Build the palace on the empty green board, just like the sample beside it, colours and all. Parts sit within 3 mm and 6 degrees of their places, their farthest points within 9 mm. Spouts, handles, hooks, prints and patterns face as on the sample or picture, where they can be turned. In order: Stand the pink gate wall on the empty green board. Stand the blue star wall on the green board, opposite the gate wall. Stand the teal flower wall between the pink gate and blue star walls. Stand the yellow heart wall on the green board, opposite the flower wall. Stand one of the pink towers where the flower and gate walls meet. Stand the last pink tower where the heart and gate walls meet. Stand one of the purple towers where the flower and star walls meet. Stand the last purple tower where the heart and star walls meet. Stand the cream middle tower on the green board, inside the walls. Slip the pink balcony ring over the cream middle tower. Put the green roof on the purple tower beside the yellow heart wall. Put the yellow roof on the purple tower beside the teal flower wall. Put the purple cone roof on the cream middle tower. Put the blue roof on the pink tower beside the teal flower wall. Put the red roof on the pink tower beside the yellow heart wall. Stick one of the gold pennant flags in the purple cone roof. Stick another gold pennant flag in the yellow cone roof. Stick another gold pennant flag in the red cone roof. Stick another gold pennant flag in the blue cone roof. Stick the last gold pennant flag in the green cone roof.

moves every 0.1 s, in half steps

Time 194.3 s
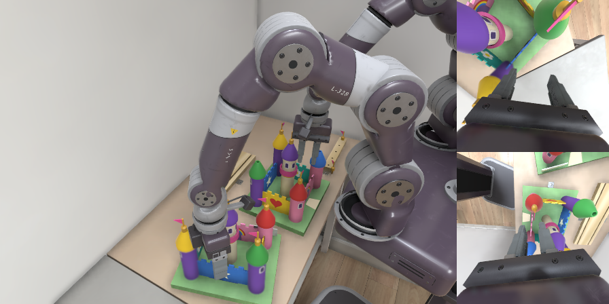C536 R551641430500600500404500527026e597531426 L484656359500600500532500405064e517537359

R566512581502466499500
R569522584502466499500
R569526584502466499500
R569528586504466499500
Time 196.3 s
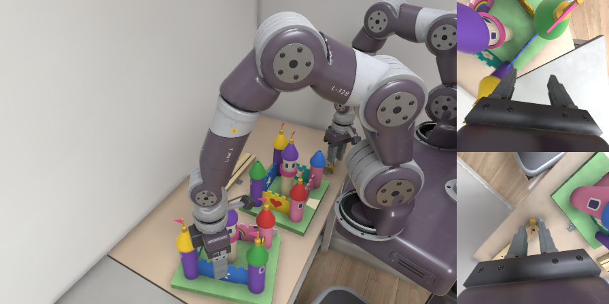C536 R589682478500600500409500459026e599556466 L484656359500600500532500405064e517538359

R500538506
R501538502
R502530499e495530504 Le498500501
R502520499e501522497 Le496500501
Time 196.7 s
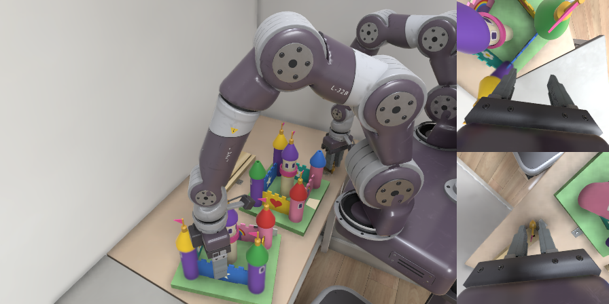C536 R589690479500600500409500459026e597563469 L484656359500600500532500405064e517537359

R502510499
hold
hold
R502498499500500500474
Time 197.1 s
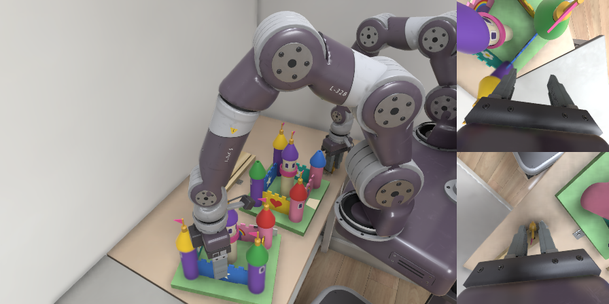C536 R589691479500600500409500459026e597565469 L484656359500600500532500405064e516537359

hold
hold
hold
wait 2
R502482499
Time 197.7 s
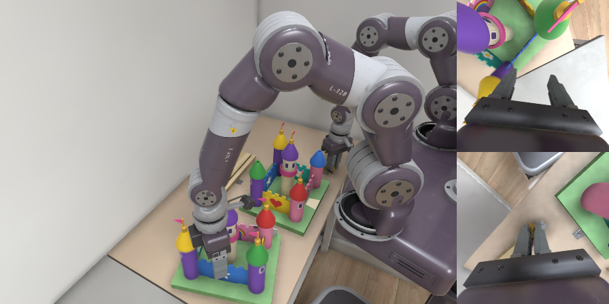C536 R589691479500600500409500459012e597565469 L484656359500600500532500405064e516537359

R502462499
R501442497500502500500
R501426497
R498408494500504500500
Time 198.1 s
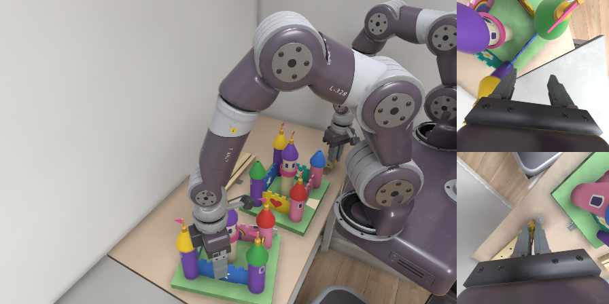C536 R589680479500600500408500460012e600554464 L484656359500600500532500405064e516537359

R495398491500510500500
R489398487497516499500
R483406480497520499500
R478422478498526501500
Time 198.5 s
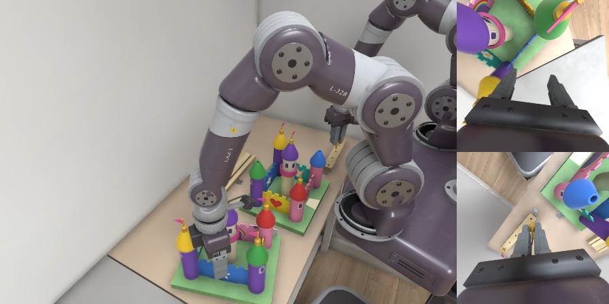C536 R586658476500600501405500470012e607538452 L484656359500600500532500405064e516537359

R475440475498528501500
R471456472498532501500
R469466470498536501500
R466476469498538501500
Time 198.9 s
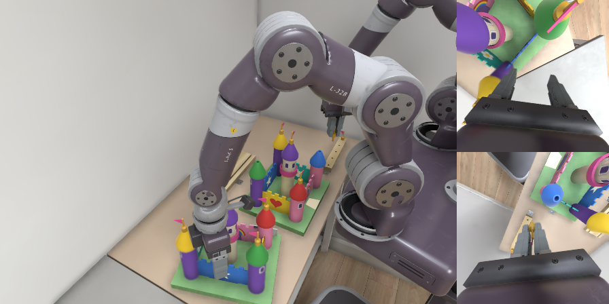C536 R580648470500600500400500493012e608532445 L484656359500600500532500405064e516537359

R466484467498538501500
R468488467498538501500
R468492469499536503500
R471500472499532503500
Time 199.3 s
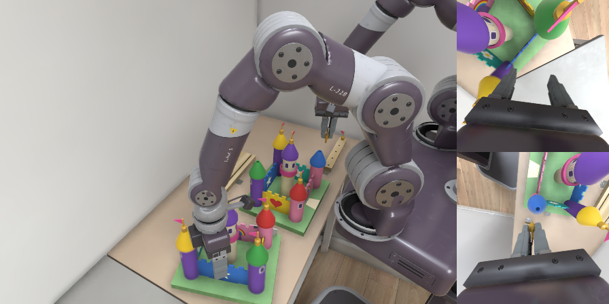C536 R572645464500600500402500522012e606531441 L484656359500600500532500405064e516537359

R478508478498526501500
R487516486500516500500
R493520492500510500500
R499514496
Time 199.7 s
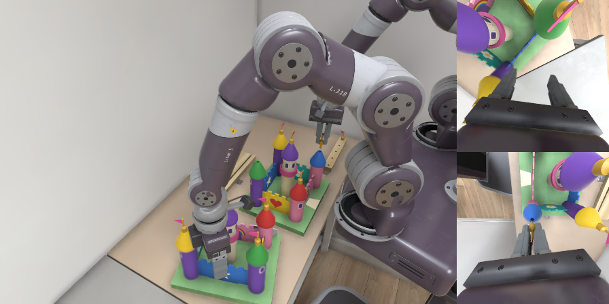C536 R568648460501600500406501535012e602533440 L484656359500600500532500405064e516537359

hold
hold
hold
R503500501
R503502501
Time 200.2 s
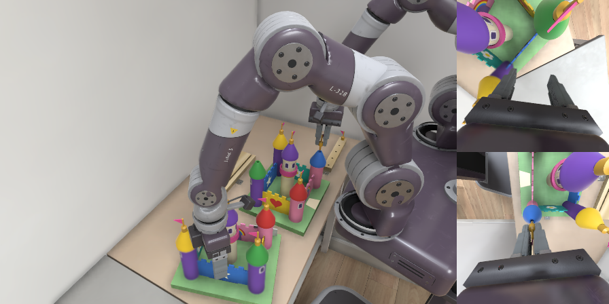C536 R568649460500600500407500536012e602533441 L484656359500600500532500405064e516537359

R503504501
R503506501
R503506501501500502500
R503506501
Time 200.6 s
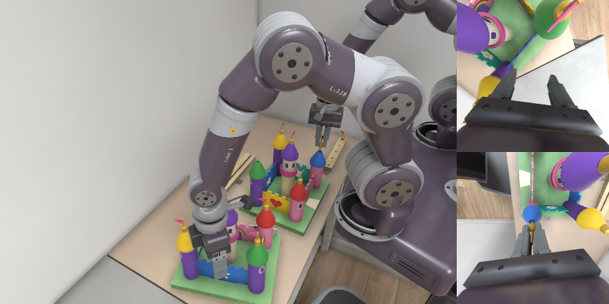C536 R569651460500600500407500536012e601534441 L484656359500600500532500405064e516537359

R502504499
R502504499
R502506499
R502508499
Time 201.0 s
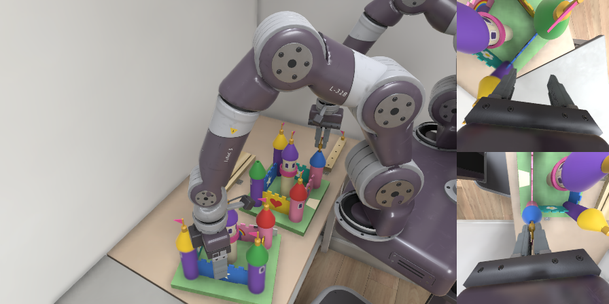C536 R568652460500600500407500536012e600535442 L484656359500600500532500405064e516537359

R502510499
R503512501
R503514501
R502514499
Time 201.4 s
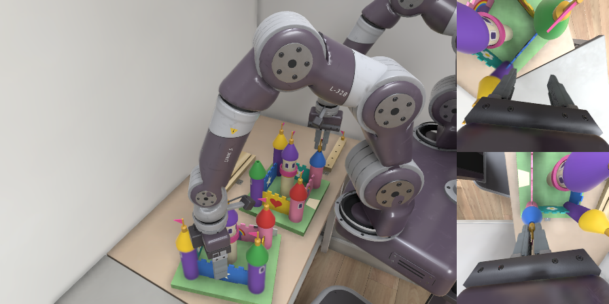C536 R568654460500600500407500536012e599536443 L484656359500600500532500405064e516537359

R502514499
R502512499
R502498499
hold
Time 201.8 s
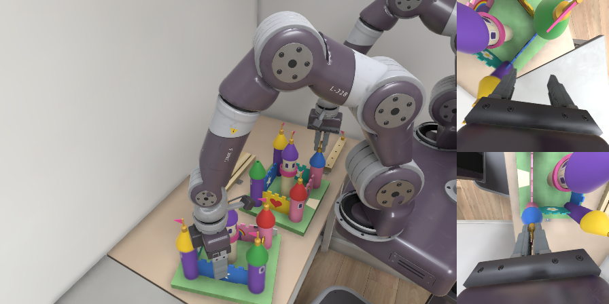C536 R568655460500600500407500536012e598537443 L484656359500600500532500405064e516537359

R503498501
hold
hold
hold
hold
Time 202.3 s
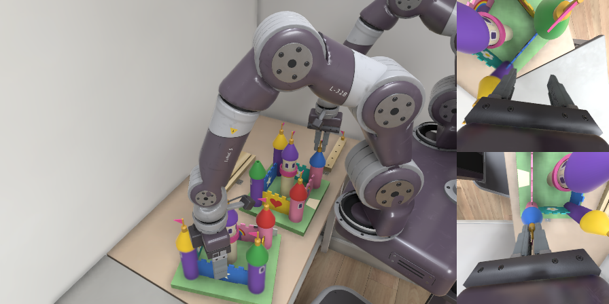C536 R568655460500600500407500536012e598537443 L484656359500600500532500405064e516537359

R502500499500500500514
hold
hold
hold
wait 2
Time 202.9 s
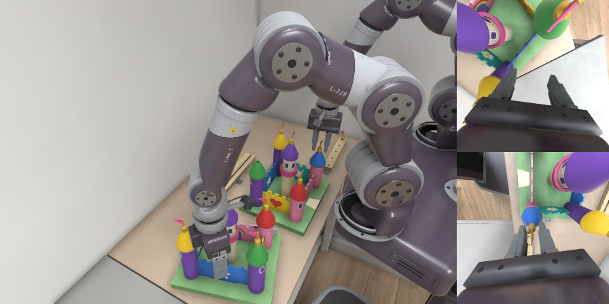C536 R568655460500600500407500536026e598537443 L484656359500600500532500405064e516537359

R504474501
R504450501
R507438502500498500500
R510436509500496500500
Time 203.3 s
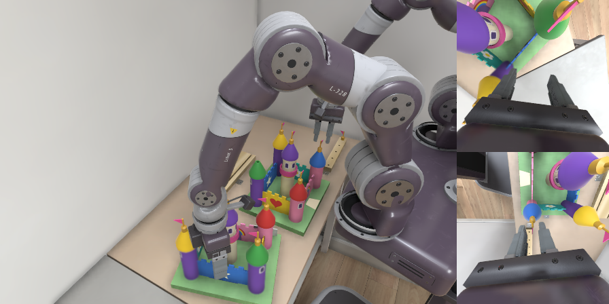C536 R569645461500600500406500535026e604532440 L484656359500600500532500405064e516537359

R520454527500488500500
R530478545499480498500
R542504562499474498500
R550524574500468500500
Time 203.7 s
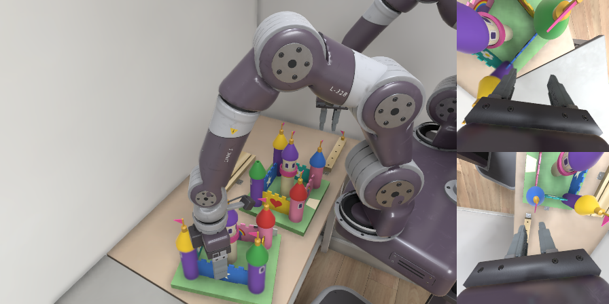C536 R576642471500600499402500519026e609529442 L484656359500600500532500405064e516537359

R555538581502466499500
R555546583502464499500
R557550580501464497500
R557552580503464497500
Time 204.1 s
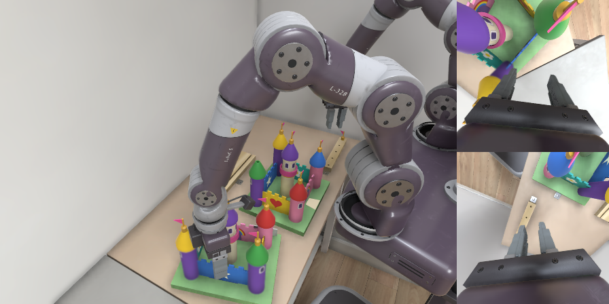C536 R587652488500600499400500493026e609535455 L484656359500600500532500405064e516537359

R557550580504464499500
R557550580502464499500
R557552580502464499500
R555554581504466499500
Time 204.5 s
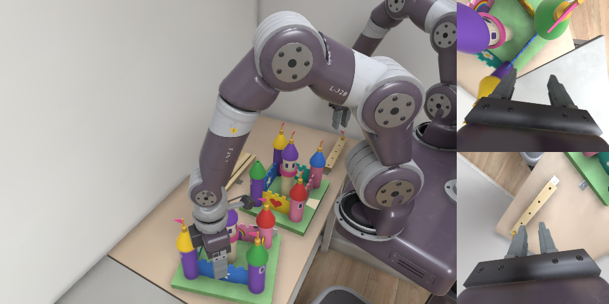C536 R599663505499600499406499467026e613545470 L484656359500600500532500405064e516537359

R555554581504466499500
R554554577502466499500
R551552569502468499500
R543548559504474499500
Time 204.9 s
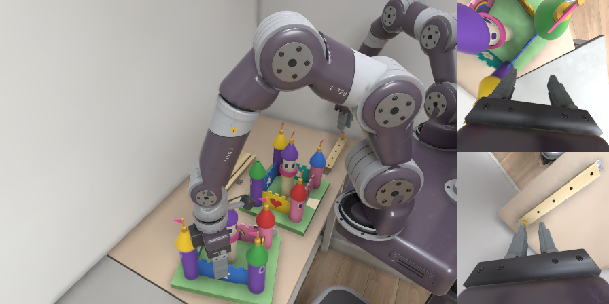C536 R610675521499600499416499446026e618557483 L484656359500600500532500405064e516537359

R529540541504482499500
R517528524502488499500
R510514509502494499500
R505504503
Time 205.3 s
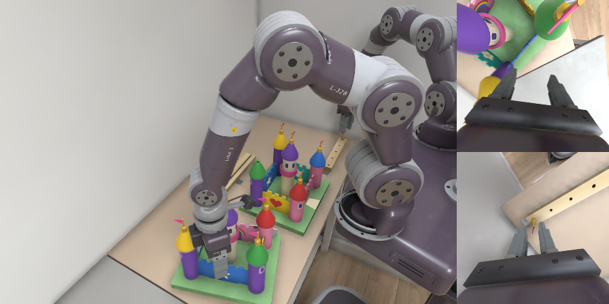C536 R613680526500600499420499439026e620564487 L484656359500600500532500405064e517537359

hold
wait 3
R499498498
hold
hold
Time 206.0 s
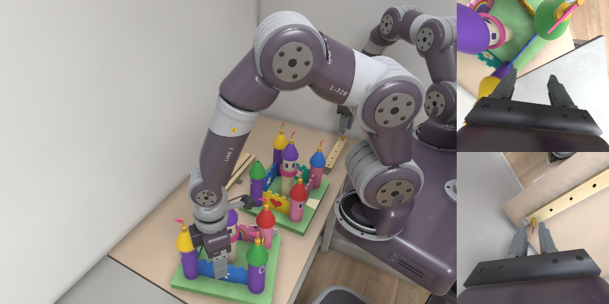C536 R613680526500600500420500440026e620564487 L484656359500600500532500405064e516537359

hold
R496514501
R493530504
R497540503
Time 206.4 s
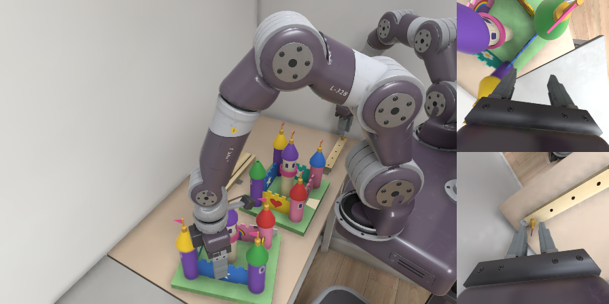C536 R612684527500600500420500440026e620567489 L484656359500600500532500405064e516537359

R501540502
R502530499
R501520497
R499510498
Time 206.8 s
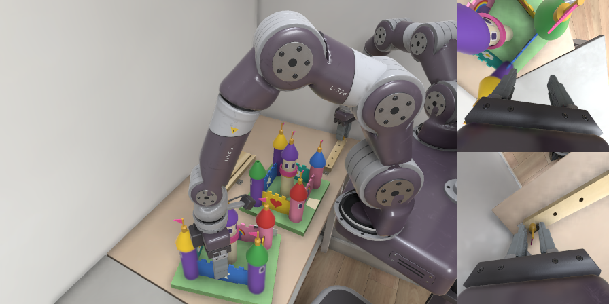C536 R612691527500600500420500440026e619573491 L484656359500600500532500405064e517537359

hold
hold
R502498499500500500474
hold
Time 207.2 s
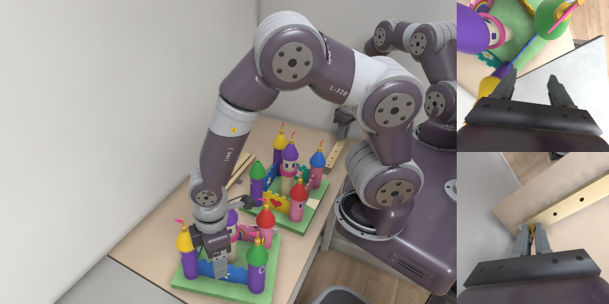C536 R612691527500600500420500440013e619574491 L484656359500600500532500405064e516537359

hold
hold
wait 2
R502482499
R501462497
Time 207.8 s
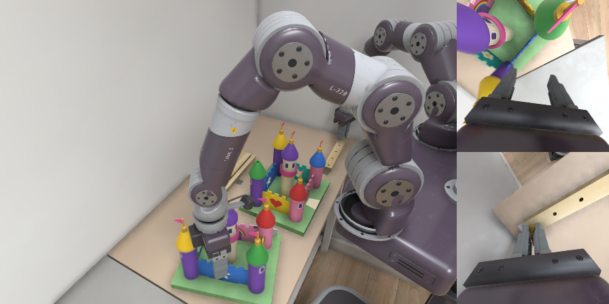C536 R612690527500600500420500440012e619573490 L484656359500600500532500405064e516537359

R499444496
R494436494500502500500
R483430489500504500500
R472426480500508500500
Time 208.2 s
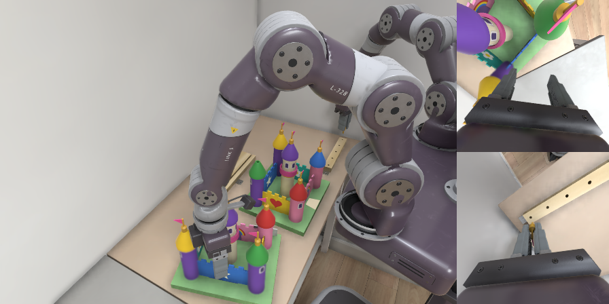C536 R610677526500600501419500441012e619562486 L484656359500600500532500405064e516537359

R461424471498510501500
R450426464498514501500
R439430457498516501500
R430432450498518501500
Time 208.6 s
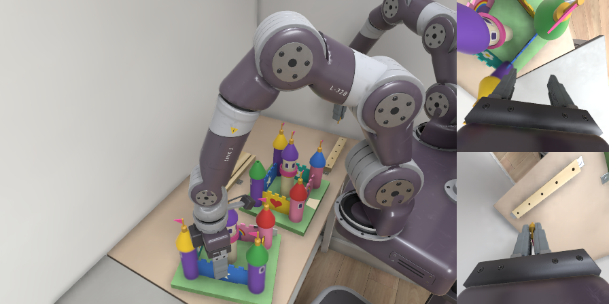C536 R599661519500600501414501449012e614549476 L484656359500600500532500405064e516537359

R426436445498520501500
R423442442498522501500
R422448438499522503500
R421450436499522503500
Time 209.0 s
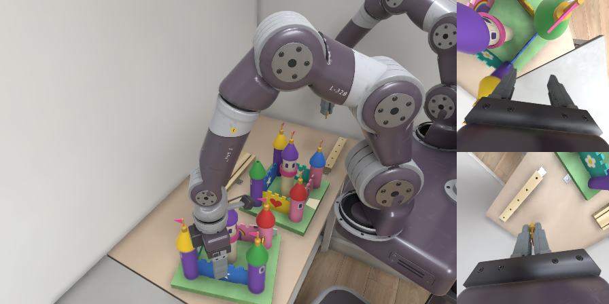C536 R583648507501600501407501463012e607540465 L484656359500600500532500405064e516537359

R421452436499522503500
R422456433496524501500
R422460431496524501500
R421462430499524503500
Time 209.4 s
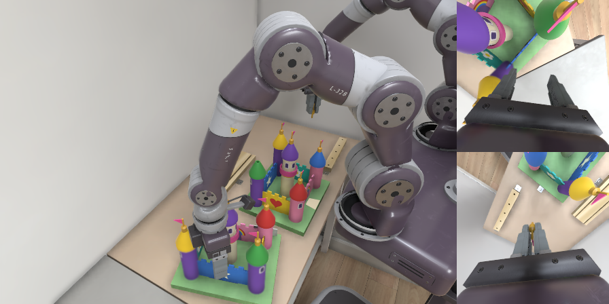C536 R565639493501600500402501480012e602535455 L484656359500600500532500405064e516537359

R422462427499524503500
R426464424498524501500
R426466424498524501500
R426470424499524503500
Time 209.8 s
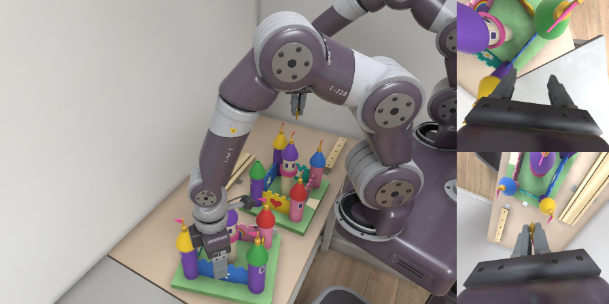C536 R548631477501600501400501498012e596533446 L484656359500600500532500405064e516537359

R427474421499524503500
R428478419499524503500
R429484416499524503500
R434494417498524501500
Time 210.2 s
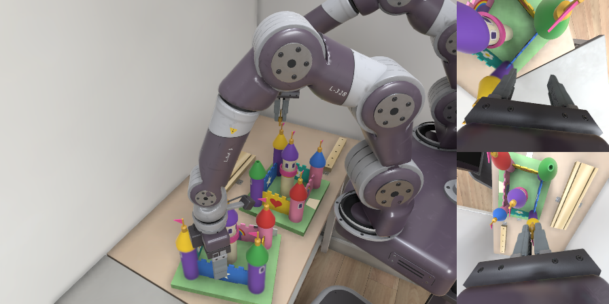C536 R532627460500600501401500516012e589534439 L484656359500600500532500405064e516537359

R441504425498522501500
R448512435499518503500e460516476 Le502500499
R457524443499516503500e463520479
R464536451499514503500e464528482
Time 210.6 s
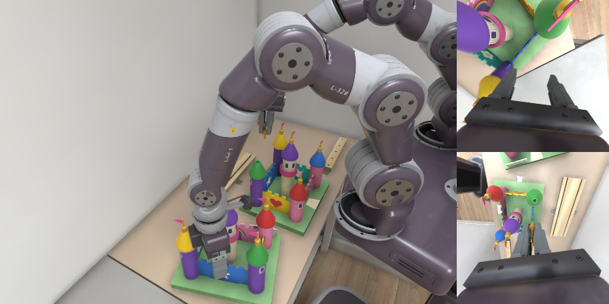C536 R520629446501600501405501530012e580538433 L484656359500600500532500405064e517537359

R473546465499510503500e468532488
R483552476499506503500e472532493
R491548486e478528497
R498538494e485520499
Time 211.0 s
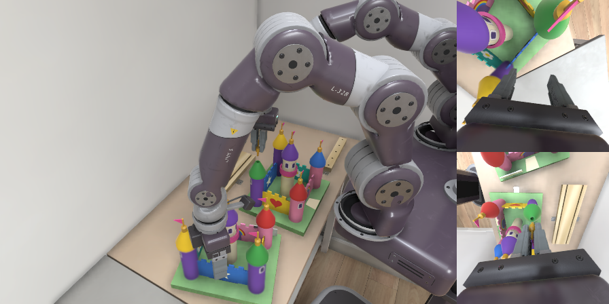C536 R516640440500600500406500535012e574545432 L484656359500600500532500405064e517538359

R501520497e492510501
R504506499e497504499
Re500502500
hold
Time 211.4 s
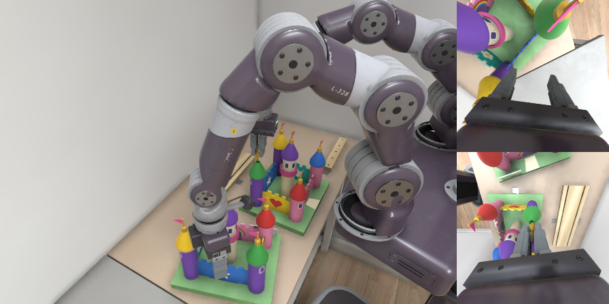C536 R516643440500600500406500535012e573546432 L484656359500600500532500405064e517538359

hold
hold
R503498501
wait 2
R504498501
R504500501500502500500
R505502503
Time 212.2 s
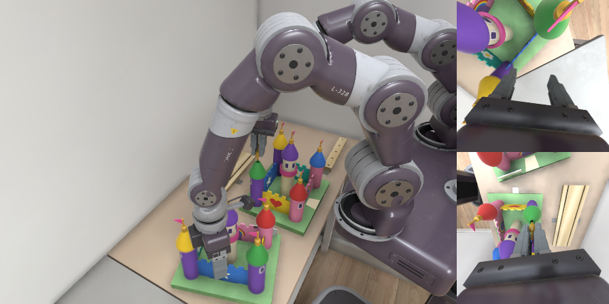C536 R516643440500600500407500535012e573546432 L484656359500600500532500405064e517538359

R505506503
R503506501
R502506499
R502504499
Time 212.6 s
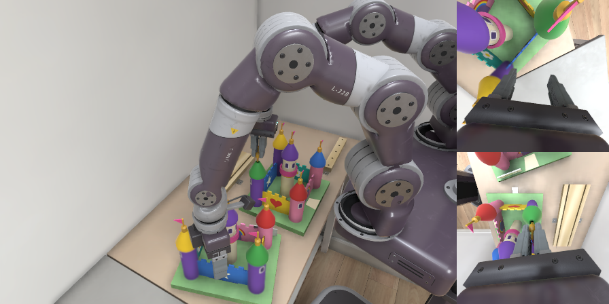C536 R516645441500600500407500536012e573547432 L484656359500600500532500405064e517538359

R504504499
R504504501
R503506501
R503510501
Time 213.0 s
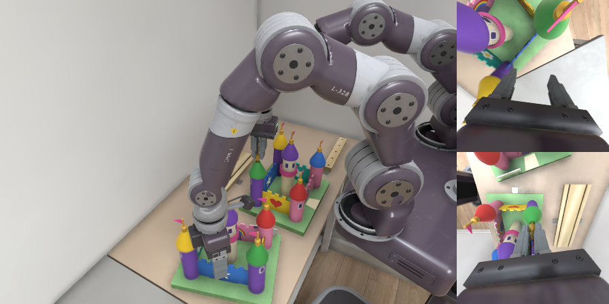C536 R516646441500600500407500536012e573548432 L484656359500600500532500405064e517538359

R502512499
R502514499
R503514501
R504512501
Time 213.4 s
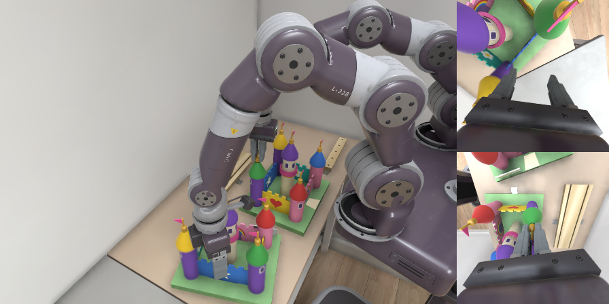C536 R516648441500600500407500536012e572549432 L484656359500600500532500405064e517538359

R504512501
R504510499
R502498499
hold
